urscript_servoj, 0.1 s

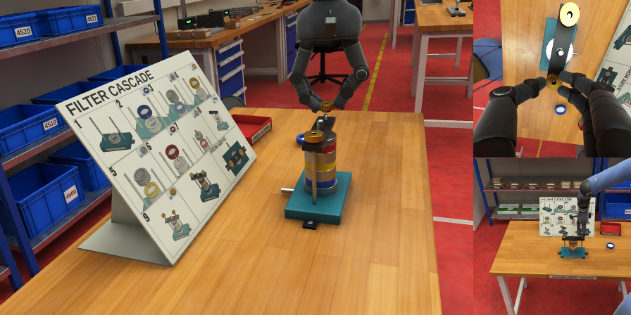R joints 132 19 -140 105 -49 30 -169, 769 -131 1026, 0 0 -100, 93 -38 0, 21, tips 0 -22 176, 15 22 178, -15 21 178. Torso joints 656. Base. Camera 1040 574 1254, -11 -90 -41, -98 16 -9
servoj([2.3080, 0.3390, -2.4430, 1.8387, -0.8495, 0.5185, -2.9410])
rq_move(219)
set_thumb([0.000, -0.022, 0.176])
set_index([0.015, 0.022, 0.178])
set_middle([-0.015, 0.021, 0.178])
set_torso([0.656])
set_base([0.000, 0.000, 0.0000])

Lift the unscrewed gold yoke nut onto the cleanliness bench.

servoj([2.2814, 0.3924, -2.3475, 1.8585, -0.9562, 0.4952, -2.8209])
rq_move(244)
set_thumb([0.000, -0.016, 0.173])
set_index([0.015, 0.016, 0.175])
set_middle([-0.015, 0.016, 0.176])
set_base([0.000, 0.000, -0.0002])
